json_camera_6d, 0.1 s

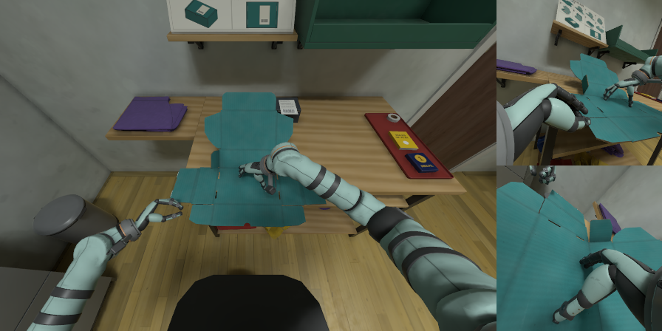R 15 57 608, 1 60 80, -84 -43 33, 81, tips 13 -12 103, 18 91 104, 3 92 104. L -218 141 520, 91 13 40, 5 91 -40, 5, tips 13 -30 105, 18 -48 106, 3 -48 105. Base. Head 0 43. Camera 1313, 0 -60 -80
{"right": {"position": [0.015, 0.057, 0.608], "rotation": [-0.545, 0.673, -0.500, -0.838, -0.430, 0.334], "gripper": 0.081, "thumb": [0.013, -0.012, 0.103], "index": [0.018, 0.091, 0.104], "middle": [0.003, 0.092, 0.104]}, "left": {"position": [-0.218, 0.141, 0.520], "rotation": [0.423, -0.382, -0.822, 0.046, 0.915, -0.402], "gripper": 0.005, "thumb": [0.013, -0.030, 0.105], "index": [0.018, -0.048, 0.106], "middle": [0.003, -0.048, 0.105]}, "base": [0.000, 0.000, 0.000], "head": [0.001, 0.747]}

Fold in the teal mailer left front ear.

{"right": {"position": [0.015, 0.061, 0.615], "rotation": [-0.550, 0.667, -0.502, -0.834, -0.413, 0.365], "gripper": 0.081, "thumb": [0.013, -0.012, 0.102], "index": [0.018, 0.091, 0.103], "middle": [0.001, 0.097, 0.104]}, "left": {"position": [-0.214, 0.174, 0.539], "rotation": [0.392, -0.377, -0.840, 0.054, 0.920, -0.388], "gripper": 0.005, "thumb": [0.012, -0.031, 0.105], "index": [0.017, -0.048, 0.105], "middle": [0.003, -0.048, 0.105]}, "base": [0.000, 0.000, 0.000], "head": [0.000, 0.746]}
